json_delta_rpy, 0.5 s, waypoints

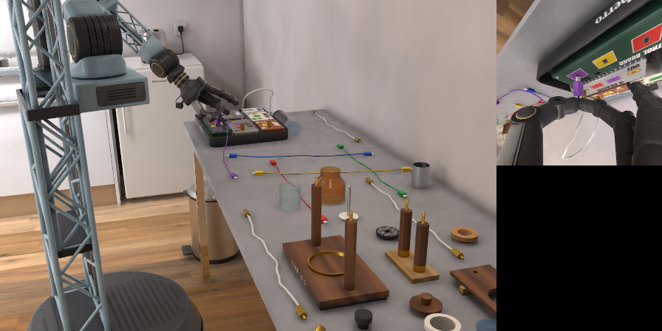R 503 159 97, 54 -45 -70, 76 63 18, 0, tips 0 -11 159, 30 98 175, 0 7 162, -30 97 175. Base. Camera -250 -1659 599, 41 85 -33, 90 -44 -3

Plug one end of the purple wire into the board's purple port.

{"arm": {"position": {"x": 4.2, "y": -4.2, "z": -7.9}, "rotation": {"roll": 0.0, "pitch": 0.1, "yaw": 0.0}, "thumb": {"thumb_x": 0.0, "thumb_y": 5.1, "thumb_z": -3.1}, "index": {"index_x": 0.0, "index_y": -0.1, "index_z": 0.1}, "middle": {"middle_x": 0.0, "middle_y": -9.0, "middle_z": -5.1}, "ring": {"ring_x": 0.0, "ring_y": 0.4, "ring_z": -0.2}}, "base": {"forward": 0.1, "left": 0.0, "turn_left": 0.0}}
